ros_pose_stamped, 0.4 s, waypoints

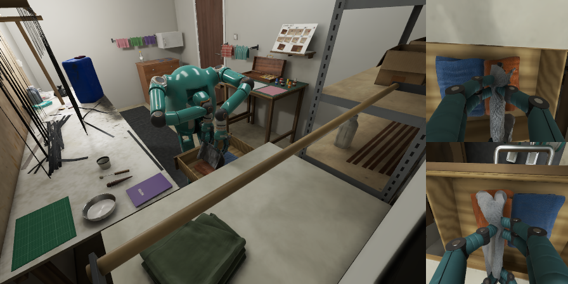R 365 -66 861, 13 -13 -98, -24 96 -16, 1, tips 0 -8 143, 12 10 146, -12 12 146. L 496 -42 862, 15 -12 -98, 12 -98 13, 2, tips 0 7 142, 12 -12 145, -12 -12 146. Base. Camera 1324 -499 1554, -75 37 -54, 47 88 -5
right_pose: {position: {x: 0.3652, y: -0.0657, z: 0.8614}, orientation: {x: -0.124, y: 0.988, z: -0.074, w: 0.054}}
right_gripper: {position: 0.0013}
right_thumb: {thumb_x: 0.0000, thumb_y: -0.0075, thumb_z: 0.1425}
right_index: {index_x: 0.0115, index_y: 0.0101, index_z: 0.1456}
right_middle: {middle_x: -0.0115, middle_y: 0.0116, middle_z: 0.1463}
left_pose: {position: {x: 0.4964, y: -0.0417, z: 0.8623}, orientation: {x: 0.994, y: 0.063, z: 0.069, w: 0.063}}
left_gripper: {position: 0.0023}
left_thumb: {thumb_x: 0.0000, thumb_y: 0.0073, thumb_z: 0.1417}
left_index: {index_x: 0.0115, index_y: -0.0117, index_z: 0.1453}
left_middle: {middle_x: -0.0115, middle_y: -0.0125, middle_z: 0.1457}
base: {forward: 0.0000, left: 0.0000, turn_left: 0.000}

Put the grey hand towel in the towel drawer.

right_pose: {position: {x: 0.3515, y: 0.0397, z: 0.8012}, orientation: {x: -0.124, y: 0.982, z: -0.133, w: 0.054}}
right_gripper: {position: 0.0000}
right_thumb: {thumb_x: 0.0000, thumb_y: 0.0089, thumb_z: 0.1340}
right_index: {index_x: 0.0115, index_y: -0.0058, index_z: 0.1384}
right_middle: {middle_x: -0.0115, middle_y: -0.0058, middle_z: 0.1377}
left_pose: {position: {x: 0.4818, y: 0.0639, z: 0.8017}, orientation: {x: 0.988, y: 0.063, z: 0.071, w: 0.120}}
left_gripper: {position: 0.0000}
left_thumb: {thumb_x: 0.0000, thumb_y: -0.0075, thumb_z: 0.1339}
left_index: {index_x: 0.0115, index_y: 0.0032, index_z: 0.1382}
left_middle: {middle_x: -0.0115, middle_y: 0.0031, middle_z: 0.1385}
base: {forward: 0.0001, left: -0.0002, turn_left: 0.000}
